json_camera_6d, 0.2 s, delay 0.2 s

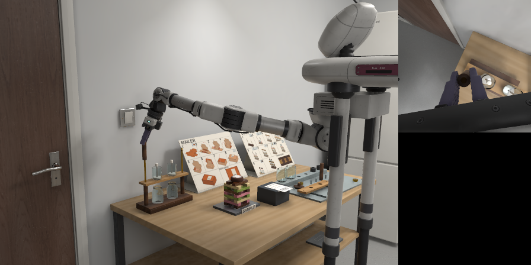R -248 40 1638, -39 90 21, 13 -17 98, 19. Base. Camera 1419, -1 -99 -17
{"arm": {"position": [-0.248, 0.040, 1.638], "rotation": [-0.910, -0.411, 0.055, 0.135, -0.168, 0.977], "gripper": 0.019}, "base": [0.000, 0.000, 0.000]}

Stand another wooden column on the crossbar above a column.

{"arm": {"position": [-0.248, 0.080, 1.645], "rotation": [-0.910, -0.411, 0.055, 0.135, -0.168, 0.977], "gripper": 0.001}, "base": [0.000, 0.000, 0.000]}
